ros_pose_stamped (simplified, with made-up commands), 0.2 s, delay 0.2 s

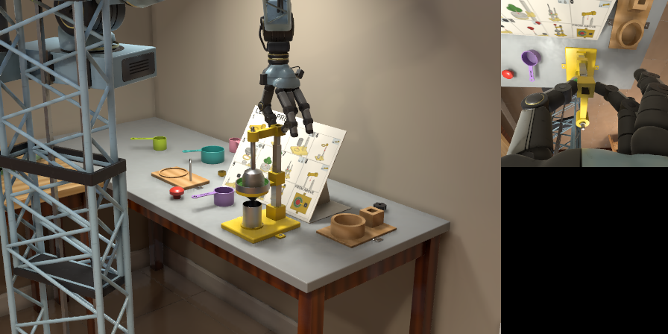R 421 -364 308, -5 -5 -100, -35 -93 6, 24, tips 0 -23 175, 30 94 176, 0 25 177, -30 94 176. Base. Camera -1373 -1223 851, 84 44 -32, 47 -88 1
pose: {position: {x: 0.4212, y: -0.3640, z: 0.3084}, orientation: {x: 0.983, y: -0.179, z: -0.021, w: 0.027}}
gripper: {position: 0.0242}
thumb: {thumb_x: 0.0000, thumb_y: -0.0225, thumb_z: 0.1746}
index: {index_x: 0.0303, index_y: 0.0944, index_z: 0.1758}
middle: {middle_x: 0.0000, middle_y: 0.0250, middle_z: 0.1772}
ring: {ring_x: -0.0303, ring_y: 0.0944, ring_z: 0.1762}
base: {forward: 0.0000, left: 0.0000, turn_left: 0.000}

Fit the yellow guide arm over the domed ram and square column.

pose: {position: {x: 0.4241, y: -0.3643, z: 0.3085}, orientation: {x: 0.983, y: -0.178, z: -0.022, w: 0.027}}
gripper: {position: 0.0095}
thumb: {thumb_x: 0.0000, thumb_y: 0.0150, thumb_z: 0.1541}
middle: {middle_x: 0.0000, middle_y: -0.0340, middle_z: 0.1362}
ring: {ring_x: -0.0303, ring_y: 0.0943, ring_z: 0.1762}
